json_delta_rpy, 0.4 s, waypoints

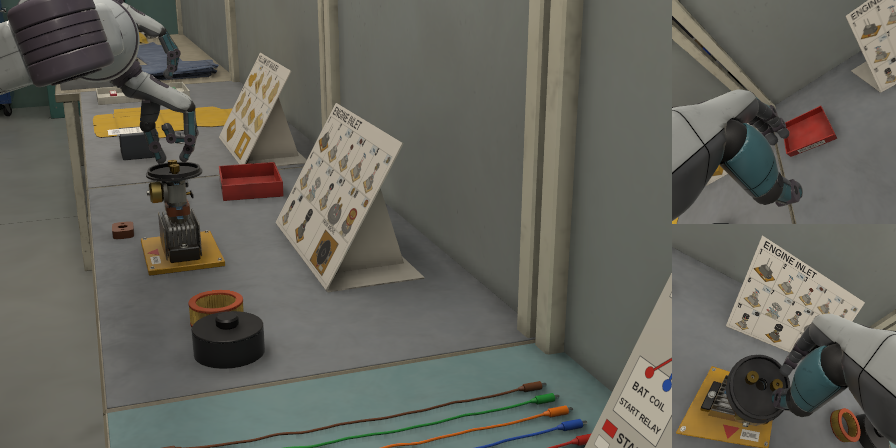R 589 -108 220, -1 2 -100, 98 -22 -1, 11, tips 21 36 154, 23 80 154, 9 54 91. L 607 360 315, 0 0 -100, -100 0 0, 70, tips 21 -13 153, 34 -103 155, 9 -103 154. Base. Camera 382 -1827 628, 28 91 -31, 95 -31 -3

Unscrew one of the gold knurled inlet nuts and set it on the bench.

{"right": {"position": {"x": 0.6, "y": 1.4, "z": 1.5}, "rotation": {"roll": -1.6, "pitch": -0.7, "yaw": -52.4}, "thumb": {"thumb_x": 0.2, "thumb_y": 0.1, "thumb_z": 0.0}, "index": {"index_x": -0.1, "index_y": 0.0, "index_z": 0.0}, "middle": {"middle_x": -1.0, "middle_y": 1.0, "middle_z": 2.0}}, "left": {"position": {"x": 0.2, "y": 0.4, "z": -0.3}, "rotation": {"roll": -0.1, "pitch": 0.0, "yaw": 0.0}, "thumb": {"thumb_x": 0.2, "thumb_y": 0.5, "thumb_z": 0.1}, "index": {"index_x": 0.0, "index_y": -0.1, "index_z": 0.1}, "middle": {"middle_x": 0.0, "middle_y": 0.1, "middle_z": 0.1}}, "base": {"forward": 0.0, "left": -0.1, "turn_left": 0.0}}
